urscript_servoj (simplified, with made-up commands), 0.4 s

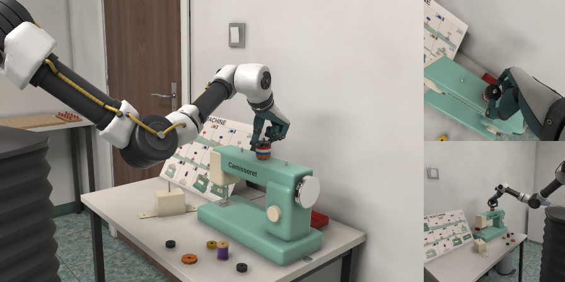R joints 34 33 81 30 -79 13, 578 -454 272, 2 14 -99, 96 -28 -2, 22, tips 17 21 106, 17 72 108, 6 44 64, -10 42 57, -22 41 52. Torso joints 400. Base. Camera -429 -879 559, 84 49 -24, 51 -86 1
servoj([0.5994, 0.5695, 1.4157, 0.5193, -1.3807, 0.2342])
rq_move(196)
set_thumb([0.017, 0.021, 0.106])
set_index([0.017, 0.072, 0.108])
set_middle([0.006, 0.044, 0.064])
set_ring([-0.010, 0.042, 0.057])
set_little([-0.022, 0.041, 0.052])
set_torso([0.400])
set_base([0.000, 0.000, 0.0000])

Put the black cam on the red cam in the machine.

servoj([0.5985, 0.5684, 1.4164, 0.5179, -1.3799, 0.2342])
rq_move(195)
set_thumb([0.017, 0.020, 0.106])
set_index([0.017, 0.073, 0.108])
